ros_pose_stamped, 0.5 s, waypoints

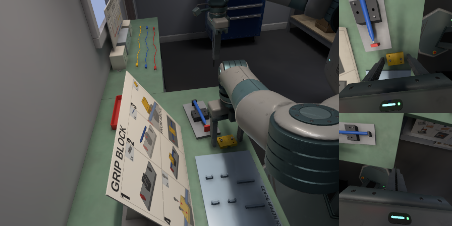R 536 -132 151, 0 0 -100, 32 -95 0, 3. L 473 221 15, 0 0 -100, -91 -41 0, 82. Base. Camera 498 778 597, 22 -74 -64, -97 -21 -9
right_pose: {position: {x: 0.5363, y: -0.1324, z: 0.1513}, orientation: {x: 0.987, y: 0.162, z: -0.001, w: 0.001}}
right_gripper: {position: 0.0034}
left_pose: {position: {x: 0.4728, y: 0.2212, z: 0.0153}, orientation: {x: 0.840, y: -0.543, z: 0.000, w: 0.001}}
left_gripper: {position: 0.0817}
base: {forward: 0.0000, left: 0.0000, turn_left: 0.000}

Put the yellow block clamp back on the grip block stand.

right_pose: {position: {x: 0.5361, y: -0.1323, z: 0.1514}, orientation: {x: 0.987, y: 0.162, z: -0.001, w: 0.000}}
right_gripper: {position: 0.0005}
left_pose: {position: {x: 0.4728, y: 0.2213, z: 0.0154}, orientation: {x: 0.839, y: -0.545, z: 0.001, w: 0.001}}
left_gripper: {position: 0.0493}
base: {forward: 0.0002, left: -0.0003, turn_left: 0.000}
